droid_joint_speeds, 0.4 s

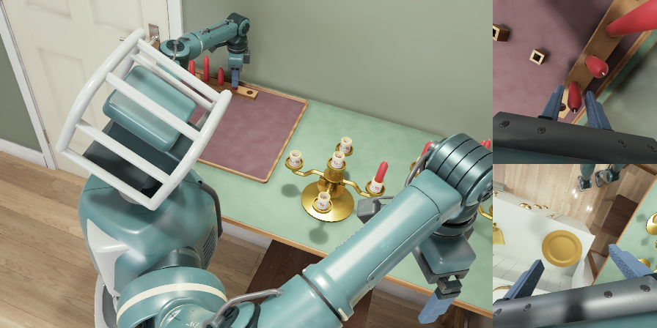R joints -13 144 42 75 -39 114 -156, 372 -305 473, 0 0 -100, 0 100 0, 110. L joints 98 80 -108 41 99 -84 -55, 341 737 60, 0 0 -100, 27 96 0, 36. Torso joints 470. Base. Camera 58 -603 1040, 17 68 -71, 98 -20 4

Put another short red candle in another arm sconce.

[0.00, 0.00, 0.00, 0.00, 0.00, 0.00, 0.00, 0.00, -0.01, -0.01, 0.00, -0.01, 0.00, 0.00, -0.01, 0.87, 0.000, 0.000, 0.000, 0.000]
